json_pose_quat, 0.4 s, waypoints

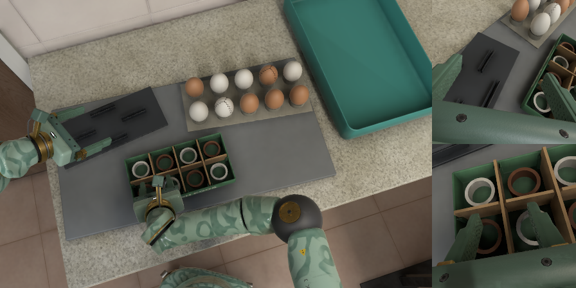R 368 197 62, 62 35 -70, 50 -87 0, 57. L 448 364 172, 69 -48 -54, -57 -82 0, 100. Base. Camera 179 -11 1044, 32 8 -94, 23 -97 0
{"right": {"position": [0.368, 0.197, 0.062], "rotation": [0.098, -0.891, -0.240, -0.373], "gripper": 0.057}, "left": {"position": [0.448, 0.364, 0.172], "rotation": [0.145, 0.836, -0.262, 0.459], "gripper": 0.100}, "base": [0.000, 0.000, 0.000]}

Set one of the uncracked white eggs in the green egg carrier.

{"right": {"position": [0.394, 0.160, 0.100]}, "left": {"rotation": [0.145, 0.836, -0.263, 0.460]}}
